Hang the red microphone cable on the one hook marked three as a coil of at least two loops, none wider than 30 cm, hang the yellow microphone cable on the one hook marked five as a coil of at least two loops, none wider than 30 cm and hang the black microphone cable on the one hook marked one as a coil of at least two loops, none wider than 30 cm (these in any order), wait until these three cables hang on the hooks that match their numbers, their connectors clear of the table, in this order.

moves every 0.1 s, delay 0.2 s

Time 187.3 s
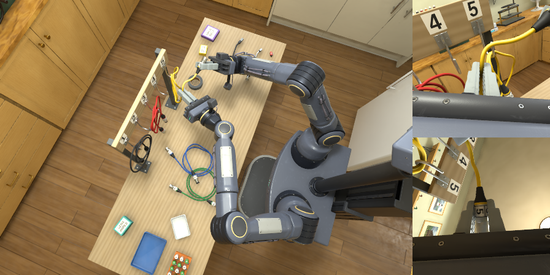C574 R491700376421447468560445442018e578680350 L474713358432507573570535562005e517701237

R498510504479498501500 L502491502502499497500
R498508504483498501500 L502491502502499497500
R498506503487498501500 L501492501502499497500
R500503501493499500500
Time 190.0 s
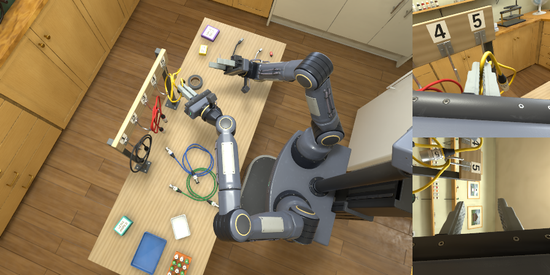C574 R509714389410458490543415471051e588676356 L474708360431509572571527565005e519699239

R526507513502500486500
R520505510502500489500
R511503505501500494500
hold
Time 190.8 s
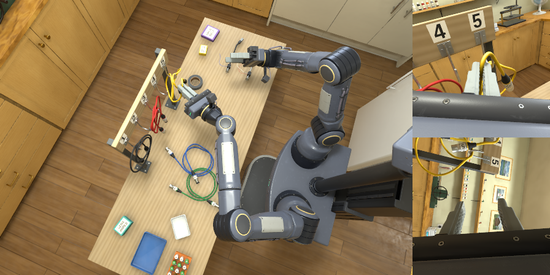C574 R520718396403479489524408469051e601671356 L474708360431509572571527565005e518699239

hold
hold
hold
hold
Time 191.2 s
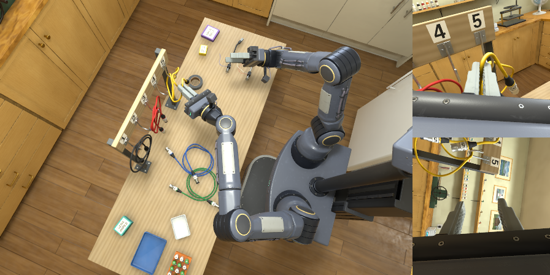C574 R520718396403479489524408469051e601671356 L474708360431509572571527565005e518699239

hold
hold
hold
hold
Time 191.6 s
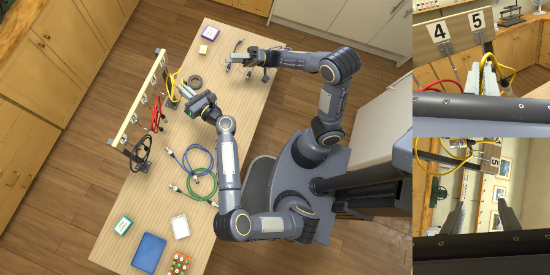C574 R520718396403479489524408469051e601671356 L474708360431509572571527565005e518699239

hold
hold
hold
hold
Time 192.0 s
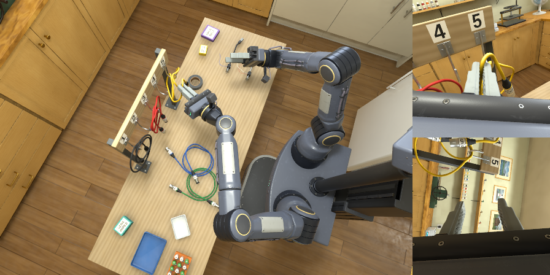C574 R520718396403479489524408469051e601671356 L474708360431509572571527565005e519699239

hold
hold
hold
hold
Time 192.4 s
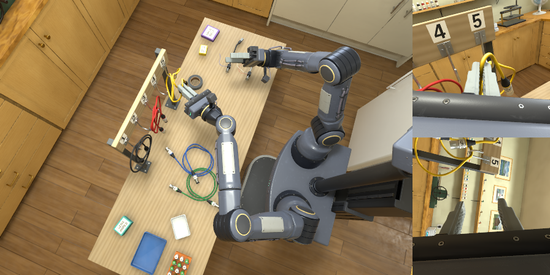C574 R520718396403479489524408469051e601671356 L474708360431509572571527565005e518699239

hold
hold
hold
hold
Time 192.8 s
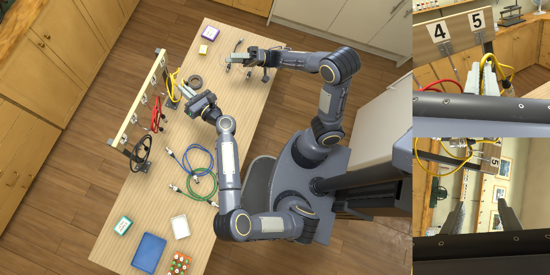C574 R520718396403479489524408469051e601671356 L474708360431509572571527565005e518699239

hold
hold
hold
hold
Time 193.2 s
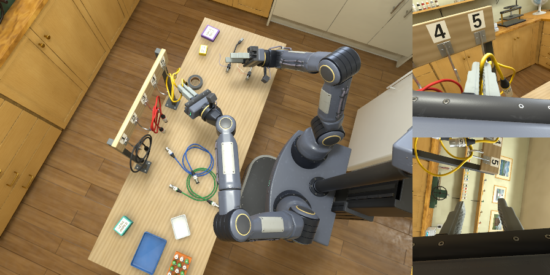C574 R520718396403479489524408469051e601671356 L474708360431509572571527565005e518699239

hold
hold
hold
hold
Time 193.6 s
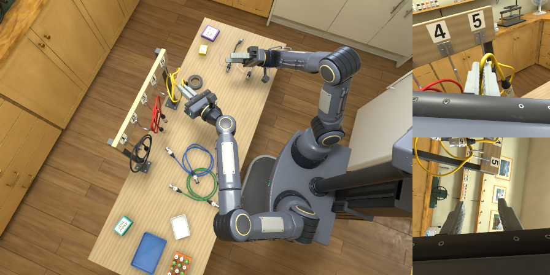C574 R520718396403479489524408469051e601671356 L474708360431509572571527565005e518699239

hold
hold
hold
hold
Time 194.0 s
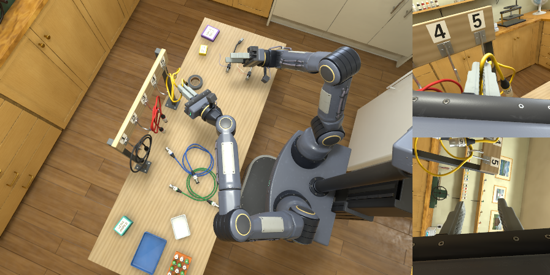C574 R520718396403479489524408469051e601671356 L474708360431509572571527565005e518699239

hold
hold
hold
hold
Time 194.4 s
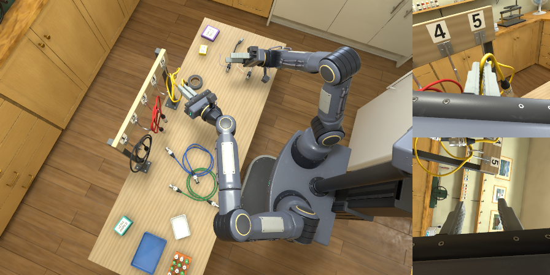C574 R520718396403479489524408469051e601671356 L474708360431509572571527565005e518699239

hold
hold
hold
hold
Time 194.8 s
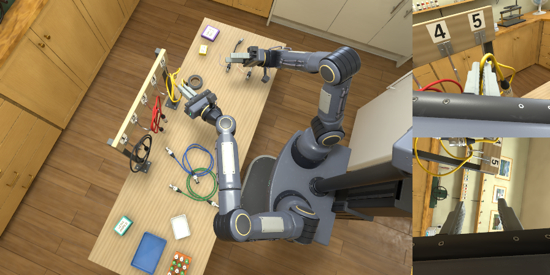C574 R520718396403479489524408469051e601671356 L474708360431509572571527565005e518699239

hold
hold
L501498501496499504500
L501496504492498508500
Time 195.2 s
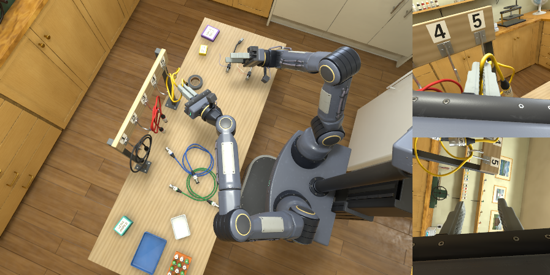C574 R520718396403479489524408469051e601671356 L474708360431509572571527565005e518699239

L501495506490498510500
L501495506489498510500
L501495506488498511500
L501495506488498512500
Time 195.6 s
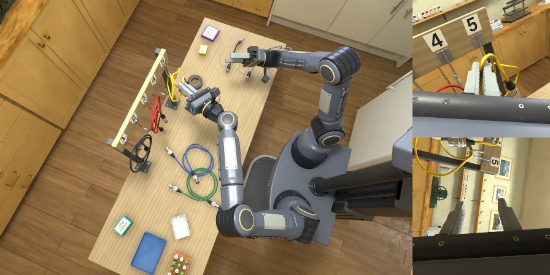C574 R520718396403479489524408469051e601671356 L475707362428509569565545562005e521696244

L501496506488498512500
L500495506489498511500
L501495507489498511500
L501495506489498511500
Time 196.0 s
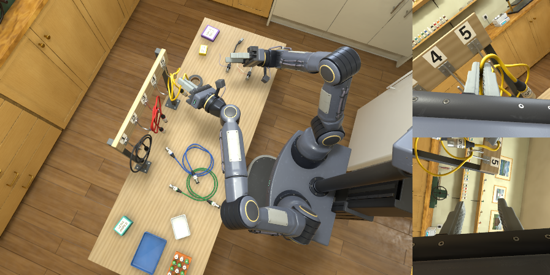C574 R520718396403479489524408469051e601671356 L475705365425509565555563555005e524693248

L501495505490498510500
L501496504492499508500
L501498501495499504500
hold
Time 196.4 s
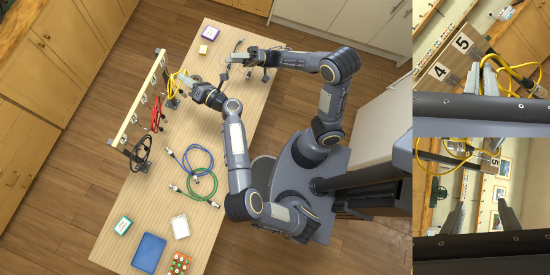C574 R520718396403479489524408469051e601671356 L474704368422507562542579545005e526692253

hold
L501498499
hold
hold
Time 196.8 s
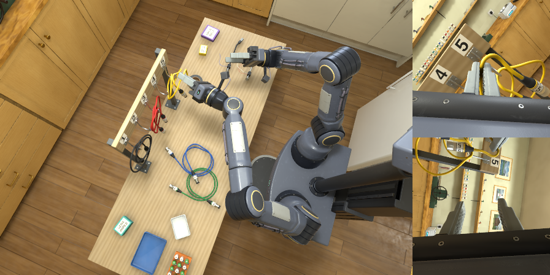C574 R520718396403479489524408469051e601671356 L475704368421507561540581543005e527691255

hold
hold
hold
L493499501500500501500
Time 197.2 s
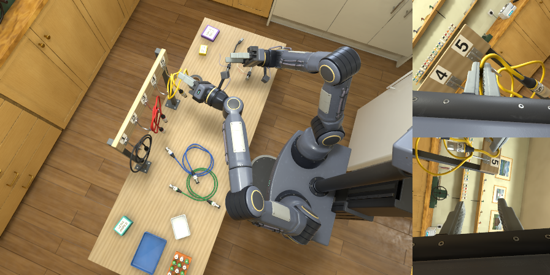C574 R520718396403479489524408469051e601671356 L475703368421507561540581543005e527691255

L485499504499500501500
L481500505498500501500
L483499505498500502500
L484500503498499502500
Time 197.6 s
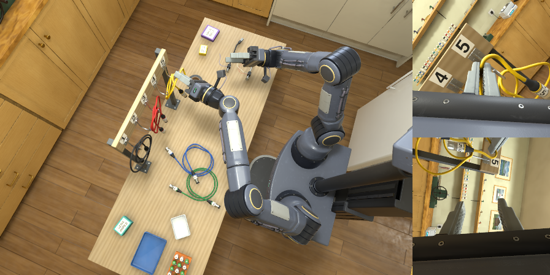C574 R520718396403479489524408469051e601671356 L470703370421507561540582542005e526692256

L485502501498499502500
L488504497497499503500
L491507493497499503500
L496510494496500503500
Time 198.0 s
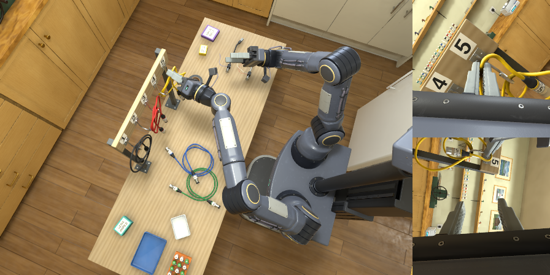C574 R520718396403479489524408469051e601671356 L463705371420507560536585539005e525695259

L498511496496500502500
L499512497497500502500
L500513498497500502500e495507500
L501513498497500502500
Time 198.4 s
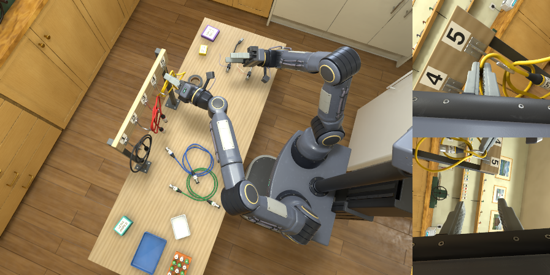C574 R520718396403479489524408469051e601671356 L461709370420507559533588535005e524696259

L501510498497500502500
L501506499498500502500
hold
hold
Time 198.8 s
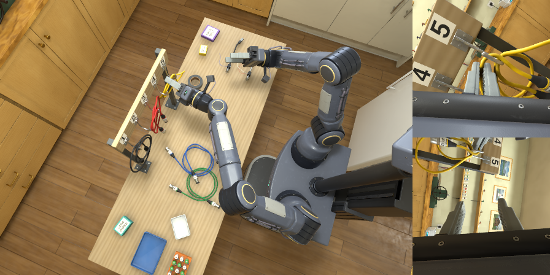C574 R520718396403479489524408469051e601672356 L461714370419507559530590531005e523698259

hold
hold
hold
L501499500
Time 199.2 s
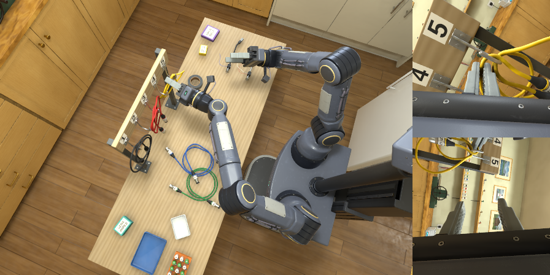C574 R520718396403479489524408469051e601672356 L461714370419507559530590530005e523698259

L502499501500500500510
hold
hold
hold
